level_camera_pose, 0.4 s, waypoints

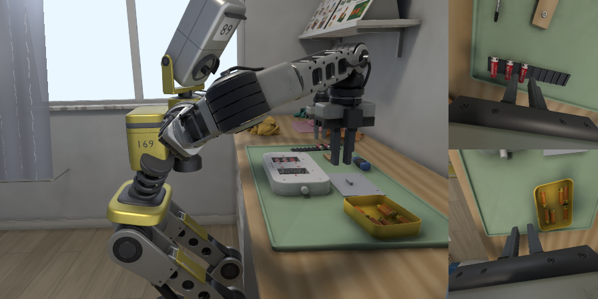R 247 220 693, 0 100 0, 99 0 15, 17. L 378 320 1317, 0 100 0, -99 0 -10, 20. Base. Camera 383, -1 27 96, 100 2 0
R562555423500600500599500515017 L595580579500600500401500490020 B500500500

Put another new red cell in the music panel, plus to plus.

L595589579500600500401500490020
